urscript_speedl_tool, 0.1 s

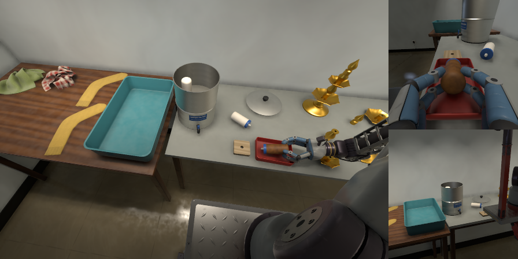R 427 671 355, -92 34 19, 20 0 98, 28, tips 19 -22 146, 18 22 146, -18 23 146, -18 -23 146. Base. Camera 729, 0 82 57, 100 0 0

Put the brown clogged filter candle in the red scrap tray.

speedl(in_tool([0.000, 0.001, -0.006, 0.00, 0.00, 0.00]), a=5)
rq_move(198)
set_thumb([0.000, 0.000, 0.000])
set_index([0.000, 0.000, 0.000])
set_middle([0.000, 0.000, 0.000])
set_ring([0.000, 0.000, 0.000])
set_base([0.000, 0.000, 0.00])
